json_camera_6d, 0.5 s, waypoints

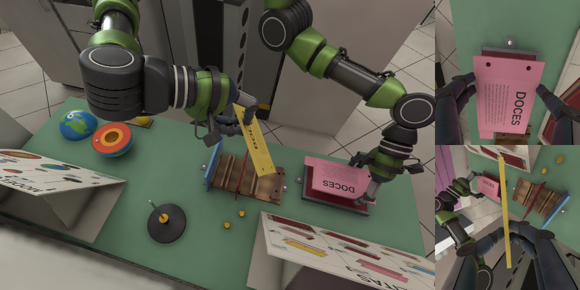R 47 -44 435, 55 28 79, -82 38 43, 1, tips 0 -10 145, 12 8 146, -12 8 147. L 391 105 621, -1 54 84, -28 80 -52, 98, tips 0 56 145, 12 -59 147, -12 -59 147. Base. Camera 653, -1 -55 -83
{"right": {"position": [0.047, -0.044, 0.435], "rotation": [0.181, 0.883, -0.433, -0.818, 0.380, 0.432], "gripper": 0.001, "thumb": [0.000, -0.010, 0.145], "index": [0.012, 0.008, 0.146], "middle": [-0.012, 0.008, 0.147]}, "left": {"position": [0.391, 0.105, 0.621], "rotation": [0.959, 0.242, -0.148, -0.284, 0.805, -0.521], "gripper": 0.098, "thumb": [0.000, 0.056, 0.145], "index": [0.012, -0.059, 0.147], "middle": [-0.012, -0.059, 0.147]}, "base": [0.000, 0.000, 0.000]}

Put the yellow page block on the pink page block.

{"right": {"position": [0.046, -0.045, 0.434], "rotation": [0.190, 0.878, -0.440, -0.819, 0.389, 0.421], "gripper": 0.000, "thumb": [0.000, 0.010, 0.134], "index": [0.012, -0.011, 0.136], "middle": [-0.012, -0.011, 0.137]}, "left": {"position": [0.393, 0.110, 0.627], "rotation": [0.959, 0.244, -0.146, -0.284, 0.804, -0.522], "gripper": 0.083, "thumb": [0.000, 0.029, 0.145], "index": [0.012, -0.036, 0.148], "middle": [-0.012, -0.035, 0.148]}, "base": [0.000, 0.000, 0.000]}
